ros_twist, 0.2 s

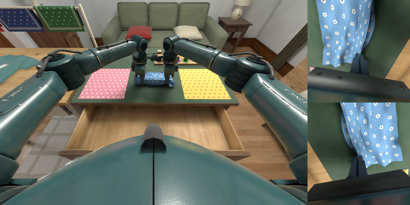R 594 -76 812, 0 1 -100, 100 -2 0, 2. L 593 65 812, 0 0 -100, -100 1 0, 2. Base. Head 0 52. Camera 104 0 1239, 62 0 -79, 0 -100 0

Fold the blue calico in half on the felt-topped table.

right_twist: {linear: {x: 0.000, y: 0.000, z: 0.000}, angular: {x: 0.00, y: 0.00, z: 0.00}}
right_gripper: {position: 0.005}
left_twist: {linear: {x: 0.002, y: -0.002, z: -0.002}, angular: {x: 0.00, y: 0.00, z: 0.00}}
left_gripper: {position: 0.005}
cmd_vel: {linear: {x: 0.000, y: 0.000}, angular: {z: 0.00}}
head: {pan: 0.00, tilt: 0.00}
